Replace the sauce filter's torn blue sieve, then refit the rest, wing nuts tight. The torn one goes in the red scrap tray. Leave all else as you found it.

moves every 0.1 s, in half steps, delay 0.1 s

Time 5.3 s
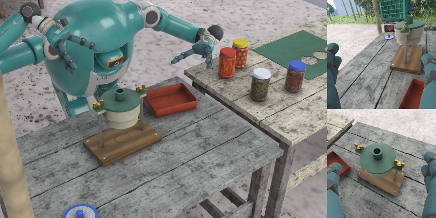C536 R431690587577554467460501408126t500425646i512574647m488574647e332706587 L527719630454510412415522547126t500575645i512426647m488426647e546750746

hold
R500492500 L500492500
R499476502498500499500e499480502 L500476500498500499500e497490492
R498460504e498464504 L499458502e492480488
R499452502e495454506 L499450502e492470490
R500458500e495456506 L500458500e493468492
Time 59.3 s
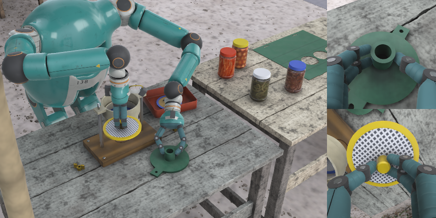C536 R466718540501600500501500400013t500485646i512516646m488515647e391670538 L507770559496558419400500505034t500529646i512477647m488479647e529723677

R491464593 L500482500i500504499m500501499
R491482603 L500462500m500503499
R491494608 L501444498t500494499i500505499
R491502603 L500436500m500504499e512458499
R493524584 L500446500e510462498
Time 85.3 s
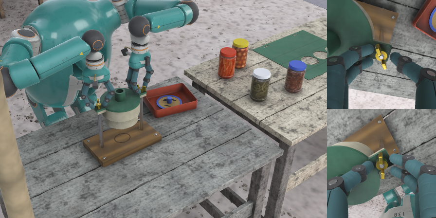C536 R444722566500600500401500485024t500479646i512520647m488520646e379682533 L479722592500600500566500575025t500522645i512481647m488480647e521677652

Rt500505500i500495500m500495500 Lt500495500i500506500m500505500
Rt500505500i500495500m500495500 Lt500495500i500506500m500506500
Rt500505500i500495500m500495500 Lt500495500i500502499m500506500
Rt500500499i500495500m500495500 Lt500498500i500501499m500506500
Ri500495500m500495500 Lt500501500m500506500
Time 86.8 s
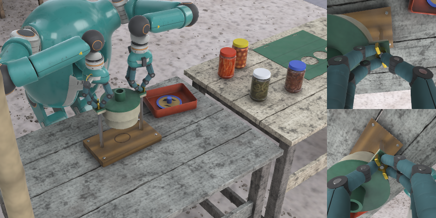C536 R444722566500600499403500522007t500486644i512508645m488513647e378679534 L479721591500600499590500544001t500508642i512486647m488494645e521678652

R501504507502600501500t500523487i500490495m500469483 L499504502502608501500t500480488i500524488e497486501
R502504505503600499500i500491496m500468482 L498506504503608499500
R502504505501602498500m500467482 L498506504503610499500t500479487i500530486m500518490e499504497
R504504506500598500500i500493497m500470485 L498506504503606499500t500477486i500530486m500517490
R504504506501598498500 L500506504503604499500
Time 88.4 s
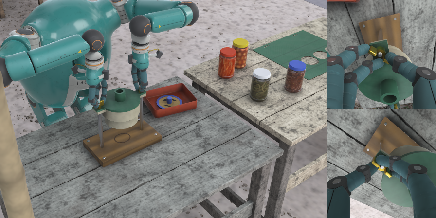C536 R443721566499600500525500597006t500487644i512500643m488520648e377674535 L479721591498600499537500407013t500515645i512474649m488497645e521678652

R505488502t500497499i500505500m500502499 L501490507t500502499i500497500m500495500e495484498
R505470502t500492500i500517502m500505499 L501470507t500507500i500495499m500484501
R502450501501504494500t500481501i500532503m500513498 L505448509496506498500t500517500i500490498m500473501
R491440496500502489500i500529503 L508434510489504500500t500519499i500493498m500470500
R483444490502500481500t500490501i500518502m500506499 L514446513482502501500t500511500i500499498m500482500
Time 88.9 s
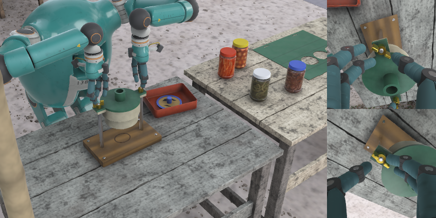C536 R443714566502600501529499596037t500472645i512521645m488531647e376672535 L480714592499600497533498406040t500529645i512465648m488479646e521674653

R476458485503500475500 L519460517474502504500t500502500m500493500
R473466481502500470500m500498500 L524466520470500504500i500503500m500500501
R472470483503500469500 L524470520470500504500i500502500
R472472483504500467500 L521472521470500504500
R473474481504500467500 L524474520469500506500e528502579
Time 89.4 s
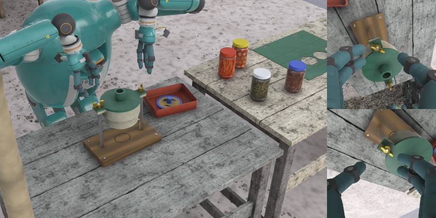C536 R437703562528596503527489596050t500466645i512533646m488533647e356670538 L485703596497596472532474409051t500534645i512467647m488467647e528672667

R476476485503500473500 L522476519472500505500e523504572
R482480487502500477500 L519480515477500503500
R488488492502500486500 L512488508486500502500
R495494496501500494500 L505494502
hold
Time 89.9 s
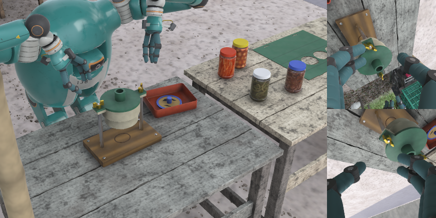C536 R433697559547588505524481595050t500466645i512533646m488533647e335668546 L489697600495588453534457416050t500534645i512467647m488467647e533673684

L500500500500500500500
R500500500 L500500500
hold
hold
hold
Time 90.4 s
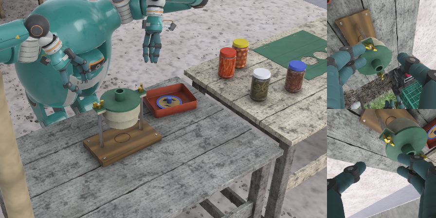C536 R433697558548588505524481595050t500466645i512533646m488533647e334668547 L490697600495588452534457416050t500534645i512467647m488467647e533673684

hold
hold
hold
hold
hold
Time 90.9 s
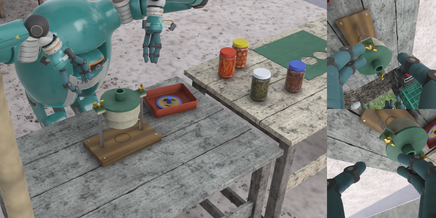C536 R433697558548588505524481595050t500466645i512533646m488533647e334668547 L490697600495588453534457416050t500534645i512467647m488467647e533673684

done
